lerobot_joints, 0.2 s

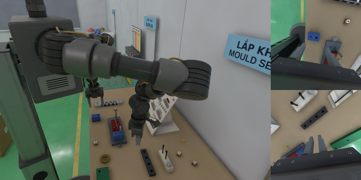R joints 81 43 -124 130 -61 -30 33, 321 -289 144, 0 0 -100, -67 -74 0, 16. L joints 77 10 -125 131 -69 -34 96, 270 140 134, 0 0 -100, 92 -39 0, 68. Torso joints 913. Base. Camera -8 -776 728, 48 75 -46, 84 -54 0
{"right_j1.pos": 80.6, "right_j2.pos": 42.9, "right_j3.pos": -124.4, "right_j4.pos": 129.6, "right_j5.pos": -60.5, "right_j6.pos": -30.2, "right_j7.pos": 32.6, "right_grip.pos": 14, "left_j1.pos": 76.6, "left_j2.pos": 9.5, "left_j3.pos": -125.5, "left_j4.pos": 131.0, "left_j5.pos": -68.5, "left_j6.pos": -34.3, "left_j7.pos": 95.9, "left_grip.pos": 62, "t1.pos": 913.2, "forward.pos": 0.0, "left.pos": 0.0, "turn_left.pos": 0.0}

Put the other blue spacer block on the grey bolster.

{"right_j1.pos": 80.5, "right_j2.pos": 43.5, "right_j3.pos": -124.4, "right_j4.pos": 129.6, "right_j5.pos": -60.2, "right_j6.pos": -30.4, "right_j7.pos": 31.9, "right_grip.pos": 14, "left_j1.pos": 76.7, "left_j2.pos": 8.8, "left_j3.pos": -125.5, "left_j4.pos": 131.0, "left_j5.pos": -68.9, "left_j6.pos": -34.1, "left_j7.pos": 96.8, "left_grip.pos": 62, "t1.pos": 913.2, "forward.pos": 0.0, "left.pos": 0.0, "turn_left.pos": 3.2}
